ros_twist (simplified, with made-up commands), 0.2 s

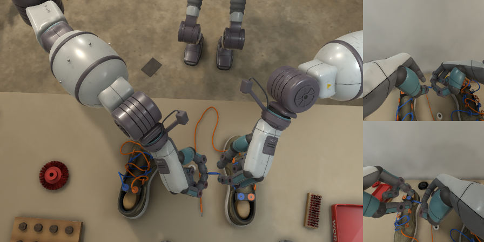R 879 37 186, -16 64 -75, 99 8 -14, 0, tips 24 48 133, 29 65 136, 9 55 79. L 869 80 228, 28 -52 -81, -96 -21 -19, 3, tips 22 -41 153, 24 -75 155, 9 -55 93. Base. Camera 980 5 1023, -27 -6 -96, -16 99 -1

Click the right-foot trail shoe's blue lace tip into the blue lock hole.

right_twist: {linear: {x: 0.000, y: 0.000, z: 0.000}, angular: {x: 0.00, y: 0.00, z: 0.00}}
right_gripper: {position: 0.000}
right_thumb: {thumb_x: 0.000, thumb_y: 0.000, thumb_z: 0.000}
right_index: {index_x: 0.000, index_y: 0.000, index_z: 0.000}
right_middle: {middle_x: 0.000, middle_y: 0.000, middle_z: 0.000}
left_twist: {linear: {x: 0.004, y: -0.006, z: -0.021}, angular: {x: -0.16, y: -0.05, z: 0.00}}
left_gripper: {position: 0.004}
left_thumb: {thumb_x: 0.000, thumb_y: 0.000, thumb_z: 0.000}
left_index: {index_x: 0.000, index_y: 0.000, index_z: 0.000}
left_middle: {middle_x: 0.000, middle_y: 0.000, middle_z: 0.000}
cmd_vel: {linear: {x: 0.000, y: 0.000}, angular: {z: 0.00}}
